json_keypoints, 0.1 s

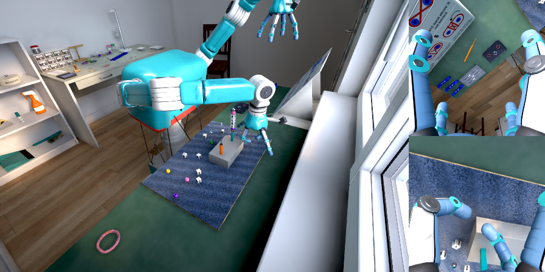R 581 -130 56, -1 0 -100, -51 -86 0, 22, tips 0 -18 111, 96 0 108, 0 17 111, -96 0 108. L 522 162 368, 0 0 -100, 0 -100 0, 126, tips 0 73 123, 73 0 123, 0 -73 123, -73 0 123. Base. Camera 767 -691 514, -48 64 -60, 82 57 -5
{"right": {"points": [581.7, -130.8, 176.1, 591.7, -112.4, 56.1, 570.5, -148.5, 56.1], "thumb": [0.0, -17.8, 110.8], "index": [96.3, 0.0, 108.3], "middle": [0.0, 17.4, 111.0], "ring": [-96.3, 0.0, 108.3]}, "left": {"points": [521.6, 162.4, 488.4, 521.6, 89.3, 368.5, 521.5, 235.4, 368.4], "thumb": [0.0, 72.7, 123.1], "index": [72.8, 0.0, 123.1], "middle": [0.0, -72.8, 123.1], "ring": [-72.8, 0.0, 123.1]}, "base": [0.0, 0.0, 0.000]}

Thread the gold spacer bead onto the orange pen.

{"right": {"points": [565.1, -100.9, 184.6, 575.0, -82.4, 64.6, 553.6, -118.9, 64.7], "thumb": [0.0, -18.0, 110.9], "index": [97.0, 0.0, 108.5], "middle": [0.0, 17.9, 111.3], "ring": [-97.0, 0.0, 108.5]}, "left": {"points": [521.5, 162.4, 488.4, 521.6, 89.3, 368.5, 521.6, 235.4, 368.4]}}
